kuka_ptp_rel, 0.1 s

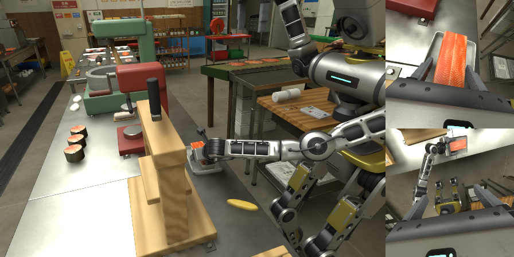R joints 160 15 -131 68 -26 107 -143, 384 -126 1337, 0 0 -100, 0 -100 0, 110. L joints 57 -18 -45 29 76 -59 -71, 521 -202 845, -2 -76 -64, -100 2 0, 78. Torso joints 421. Camera 792 546 1397, -26 -84 -47, -95 32 -3

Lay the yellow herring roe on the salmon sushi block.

L: PTP_REL {A1 0.02, A2 -0.03, A3 0.01, A4 -0.08, A5 0.02, A6 0.01, A7 -0.05}
